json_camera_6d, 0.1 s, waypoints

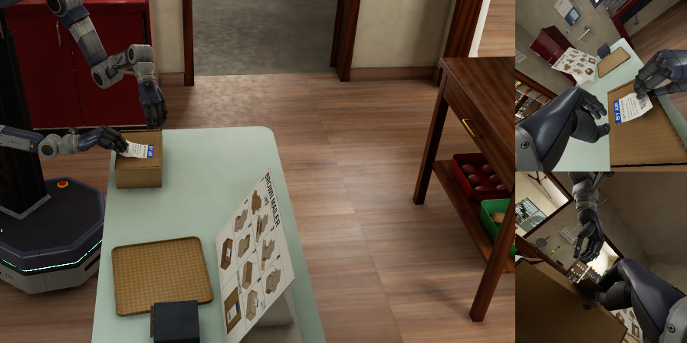R -443 -83 2080, 87 44 24, 50 -72 -49, 0, tips 15 41 124, 21 53 125, 4 51 125, -12 47 121, -28 49 109. L -360 -159 2109, 4 90 44, -35 -40 85, 16, tips 15 -32 125, 21 -63 126, 4 -63 125, -13 -63 122, -27 -65 109. Base. Camera 2054, 4 -80 -60
{"right": {"position": [-0.443, -0.083, 2.080], "rotation": [0.041, -0.541, 0.840, 0.495, -0.719, -0.487], "gripper": 0.000, "thumb": [0.015, 0.041, 0.124], "index": [0.021, 0.053, 0.125], "middle": [0.004, 0.051, 0.125], "ring": [-0.012, 0.047, 0.121], "little": [-0.028, 0.049, 0.109]}, "left": {"position": [-0.360, -0.159, 2.109], "rotation": [-0.936, 0.183, -0.300, -0.350, -0.399, 0.848], "gripper": 0.016, "thumb": [0.015, -0.032, 0.125], "index": [0.021, -0.063, 0.126], "middle": [0.004, -0.063, 0.125], "ring": [-0.013, -0.063, 0.122], "little": [-0.027, -0.065, 0.109]}, "base": [0.000, 0.000, 0.000]}

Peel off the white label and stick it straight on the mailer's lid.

{"right": {"position": [-0.437, -0.082, 2.080], "rotation": [0.041, -0.541, 0.840, 0.496, -0.719, -0.487], "gripper": 0.000, "thumb": [0.016, 0.045, 0.122], "index": [0.021, 0.050, 0.124], "middle": [0.005, 0.048, 0.124], "ring": [-0.012, 0.047, 0.121], "little": [-0.028, 0.050, 0.109]}, "left": {"position": [-0.364, -0.127, 2.094], "rotation": [-0.950, 0.171, -0.262, -0.312, -0.574, 0.757], "gripper": 0.016, "thumb": [0.015, -0.031, 0.125], "index": [0.021, -0.063, 0.126], "middle": [0.004, -0.062, 0.126], "ring": [-0.013, -0.063, 0.122], "little": [-0.027, -0.065, 0.109]}, "base": [0.000, 0.000, 0.000]}
